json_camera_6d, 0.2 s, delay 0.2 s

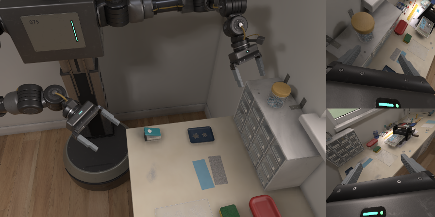R -194 87 899, 81 59 0, -49 66 -57, 110. L 345 -118 1041, 37 91 20, -83 42 -36, 109. Camera 1084, 1 -65 -76
{"right": {"position": [-0.194, 0.087, 0.899], "rotation": [0.333, -0.463, -0.821, -0.485, 0.662, -0.571], "gripper": 0.110}, "left": {"position": [0.345, -0.118, 1.041], "rotation": [0.413, 0.037, -0.910, -0.834, 0.416, -0.362], "gripper": 0.109}}

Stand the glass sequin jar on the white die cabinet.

{"done": true}
